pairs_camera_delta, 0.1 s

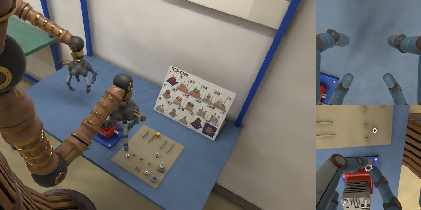R -161 113 1186, -8 71 70, -99 5 -16, 9, tips 0 -14 178, 121 0 175, 0 14 178, -116 0 177. L -459 -123 1498, -9 72 69, -63 -58 52, 101, tips 0 60 179, 61 0 179, 0 -60 179, -60 0 179. Base. Camera 1108, 9 -71 -69

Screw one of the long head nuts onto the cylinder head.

R: position x=-40 y=-33 z=+12 rotation rx=+1.0 ry=-8.6 rz=-7.5 grip=-9 thumb thumb_x=+0 thumb_y=+9 thumb_z=-5 index index_x=+0 index_y=+0 index_z=+0 middle middle_x=+0 middle_y=-13 middle_z=-8 ring ring_x=+0 ring_y=+0 ring_z=+0 | L: position x=+0 y=+0 z=+0 grip=-1 thumb thumb_x=+0 thumb_y=+0 thumb_z=+0 index index_x=+1 index_y=+0 index_z=+0 middle middle_x=+0 middle_y=+0 middle_z=+0 ring ring_x=+0 ring_y=+0 ring_z=+0 | base forward=+0 left=+0 turn_left=+0.0
